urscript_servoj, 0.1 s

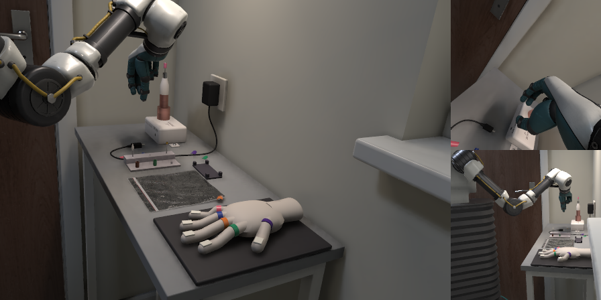R joints 39 5 90 42 -97 -48, 584 -145 137, 11 10 -99, 46 88 14, 28, tips 15 25 125, 24 68 126, 6 68 126, -10 40 66, -21 39 59. Torso joints 330. Base. Camera -149 -781 345, 83 44 -34, 49 -87 9
servoj([0.6794, 0.0845, 1.5764, 0.7406, -1.6936, -0.8428])
rq_move(181)
set_thumb([0.015, 0.025, 0.125])
set_index([0.024, 0.068, 0.126])
set_middle([0.006, 0.068, 0.126])
set_ring([-0.010, 0.040, 0.066])
set_little([-0.021, 0.039, 0.059])
set_torso([0.330])
set_base([0.000, 0.000, 0.0000])

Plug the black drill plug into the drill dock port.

servoj([0.5962, 0.0808, 1.5819, 0.7005, -1.6716, -0.8614])
rq_move(198)
set_thumb([0.015, 0.030, 0.124])
set_index([0.024, 0.064, 0.125])
set_middle([0.006, 0.066, 0.126])
set_ring([-0.010, 0.040, 0.065])
set_base([0.000, 0.000, 0.0002])
